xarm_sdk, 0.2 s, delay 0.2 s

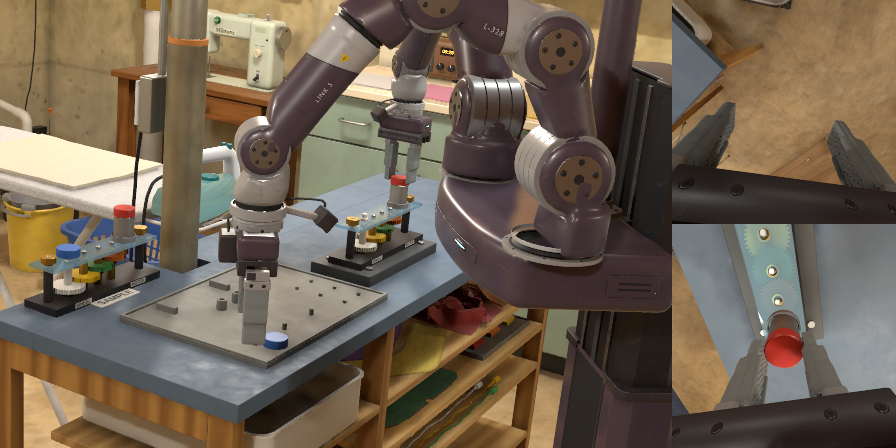R 96 -638 166, 0 2 -100, 79 -62 -1, 37. L 444 193 180, 0 0 -100, 0 100 0, 94. Base. Camera 551 1513 712, -15 -95 -29, -99 13 8
right.set_servo_cartesian([95.6, -637.9, 166.1, -179.4, -0.6, 52.0])
right.set_gripper_position(332)
left.set_servo_cartesian([444.3, 192.7, 180.1, 179.9, -0.1, 180.0])
left.set_gripper_position(850)
base.move(0.0, 0.0, 0.0)

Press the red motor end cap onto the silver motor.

right.set_servo_cartesian([95.5, -638.1, 165.8, -179.3, -0.6, 52.0])
right.set_gripper_position(431)
left.set_servo_cartesian([444.3, 192.8, 180.0, 180.0, 0.0, 180.0])
base.move(-0.1, 0.3, 0.0)
